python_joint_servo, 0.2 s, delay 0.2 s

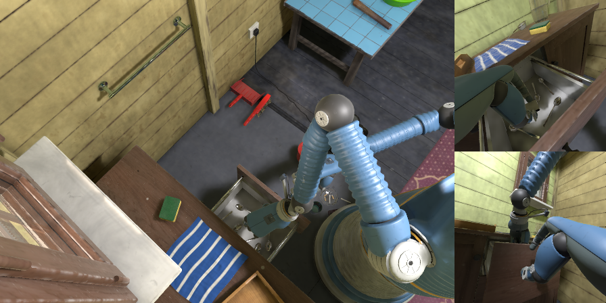R joints 45 19 92 99 -19 -6 -93, 389 316 748, -20 78 -60, 34 63 70, 40, tips 26 29 198, 27 121 200, 11 70 119, -19 65 107. L joints 116 -7 -19 138 32 35 64, 405 526 691, 17 0 -99, -1 -100 0, 15, tips 27 -47 197, 29 -102 199, 11 -72 101, -19 -69 90. Torso joints 184. Camera 155 736 2270, 35 -15 -93, -49 -87 -4
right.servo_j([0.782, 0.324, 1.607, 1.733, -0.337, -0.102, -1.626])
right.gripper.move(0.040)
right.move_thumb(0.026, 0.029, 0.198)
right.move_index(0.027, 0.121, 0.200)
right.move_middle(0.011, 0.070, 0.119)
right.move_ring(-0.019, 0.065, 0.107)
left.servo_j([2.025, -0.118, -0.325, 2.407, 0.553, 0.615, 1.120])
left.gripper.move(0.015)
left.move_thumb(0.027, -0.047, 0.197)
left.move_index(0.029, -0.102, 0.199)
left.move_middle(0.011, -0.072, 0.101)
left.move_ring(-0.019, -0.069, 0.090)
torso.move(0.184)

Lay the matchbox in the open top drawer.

right.servo_j([0.667, 0.341, 1.617, 1.738, -0.313, -0.079, -1.603])
right.move_index(0.026, 0.122, 0.200)
right.move_middle(0.011, 0.070, 0.120)
left.servo_j([1.828, -0.029, -0.317, 2.277, 0.535, 0.697, 1.149])
left.gripper.move(0.000)
left.move_thumb(0.027, -0.053, 0.196)
left.move_index(0.030, -0.094, 0.198)
